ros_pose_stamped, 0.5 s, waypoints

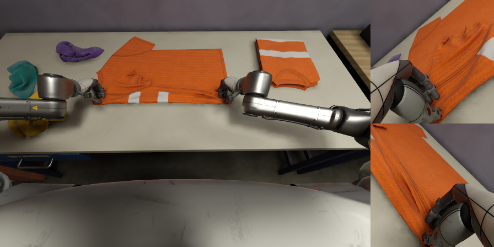R 566 -184 841, 1 0 -100, 94 34 1, 15, tips 16 35 135, 24 66 136, 6 66 135, -11 66 131. L 564 402 840, 0 0 -100, -100 6 0, 13, tips 16 -37 135, 26 -65 135, 7 -66 136, -11 -67 131. Base. Head 0 62. Camera 118 1 1431, 47 0 -88, 0 -100 0
right_pose: {position: {x: 0.5663, y: -0.1837, z: 0.8408}, orientation: {x: 0.575, y: 0.818, z: 0.005, w: 0.004}}
right_gripper: {position: 0.0147}
right_thumb: {thumb_x: 0.0159, thumb_y: 0.0349, thumb_z: 0.1347}
right_index: {index_x: 0.0242, index_y: 0.0661, index_z: 0.1356}
right_middle: {middle_x: 0.0063, middle_y: 0.0656, middle_z: 0.1353}
right_ring: {ring_x: -0.0113, ring_y: 0.0661, ring_z: 0.1314}
left_pose: {position: {x: 0.5640, y: 0.4018, z: 0.8399}, orientation: {x: -0.685, y: 0.728, z: 0.000, w: 0.001}}
left_gripper: {position: 0.0128}
left_thumb: {thumb_x: 0.0162, thumb_y: -0.0365, thumb_z: 0.1346}
left_index: {index_x: 0.0255, index_y: -0.0652, index_z: 0.1347}
left_middle: {middle_x: 0.0067, middle_y: -0.0659, middle_z: 0.1356}
left_ring: {ring_x: -0.0112, ring_y: -0.0666, ring_z: 0.1313}
base: {forward: 0.0000, left: 0.0000, turn_left: 0.000}
head: {pan: -0.002, tilt: 1.083}

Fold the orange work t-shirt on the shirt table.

right_pose: {position: {x: 0.5484, y: -0.1841, z: 0.8358}, orientation: {x: 0.576, y: 0.817, z: 0.001, w: 0.001}}
right_thumb: {thumb_x: 0.0163, thumb_y: 0.0355, thumb_z: 0.1339}
right_index: {index_x: 0.0251, index_y: 0.0661, index_z: 0.1356}
right_middle: {middle_x: 0.0064, middle_y: 0.0664, middle_z: 0.1361}
right_ring: {ring_x: -0.0114, ring_y: 0.0664, ring_z: 0.1314}
left_pose: {position: {x: 0.5458, y: 0.4014, z: 0.8372}, orientation: {x: -0.685, y: 0.728, z: 0.001, w: -0.001}}
left_gripper: {position: 0.0135}
left_thumb: {thumb_x: 0.0156, thumb_y: -0.0386, thumb_z: 0.1335}
left_index: {index_x: 0.0245, index_y: -0.0647, index_z: 0.1348}
left_middle: {middle_x: 0.0067, middle_y: -0.0665, middle_z: 0.1346}
left_ring: {ring_x: -0.0112, ring_y: -0.0631, ring_z: 0.1313}
base: {forward: -0.0001, left: 0.0000, turn_left: 0.000}
